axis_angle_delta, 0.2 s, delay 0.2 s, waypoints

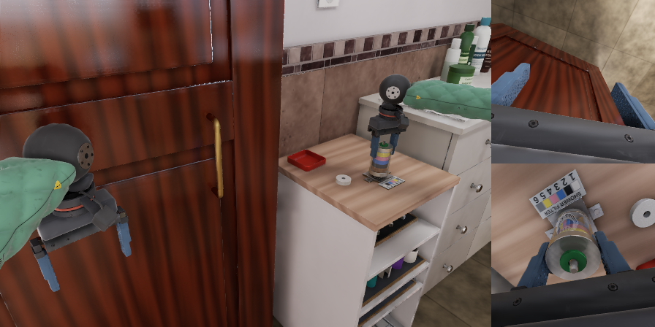R 729 -599 93, 0 0 -100, 37 93 0, 58. L 751 313 171, 0 0 -100, 0 100 0, 110. Base. Camera 244 397 596, 67 -57 -47, -65 -76 -1

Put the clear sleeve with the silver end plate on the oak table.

right position: 0.0 0.0 3.0; rotation: -0.77 -0.64 0.04 0.1; gripper: 5.4
left position: 0.0 0.1 0.0; rotation: -0.71 -0.69 0.14 0.1
base: 0.0 0.0 0.0
